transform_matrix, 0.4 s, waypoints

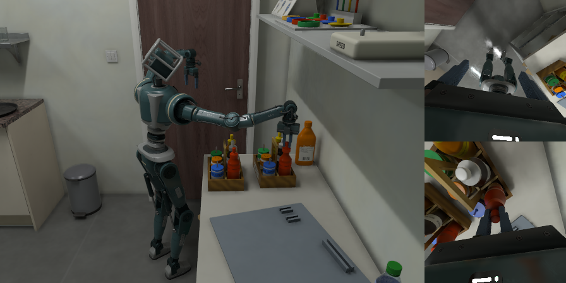R 394 -705 236, 0 0 -100, 53 -85 0, 18. L 334 114 406, 0 0 -100, 0 -100 0, 110. Base. Camera -893 -1765 982, 54 73 -41, 80 -60 -1
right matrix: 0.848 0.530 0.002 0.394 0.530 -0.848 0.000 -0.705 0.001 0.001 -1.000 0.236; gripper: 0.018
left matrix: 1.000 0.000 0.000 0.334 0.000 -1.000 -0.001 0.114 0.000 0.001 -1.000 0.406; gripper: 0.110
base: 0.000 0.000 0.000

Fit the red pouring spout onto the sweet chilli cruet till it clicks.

right matrix: 0.847 0.531 -0.004 0.395 0.531 -0.847 -0.001 -0.705 -0.004 -0.001 -1.000 0.219; gripper: 0.000
left matrix: 1.000 0.000 0.000 0.334 0.000 -1.000 -0.001 0.114 0.000 0.001 -1.000 0.407
